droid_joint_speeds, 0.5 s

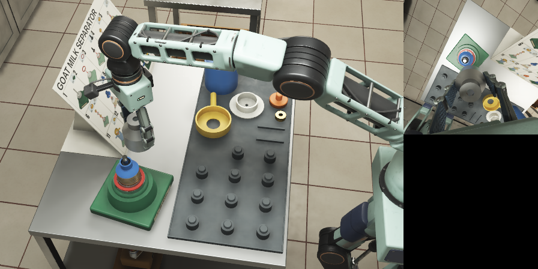R joints -8 51 -23 49 17 84 -55, 673 -20 1099, -1 0 -100, 71 -70 -1, 71. Torso joints 412. Base. Camera 391 713 2028, 11 -62 -78, -99 -16 -2

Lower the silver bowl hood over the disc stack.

[0.00, 0.27, 0.04, -0.52, 0.02, 0.21, 0.19, 0.55, 0.000, 0.000, 0.000, 0.000]
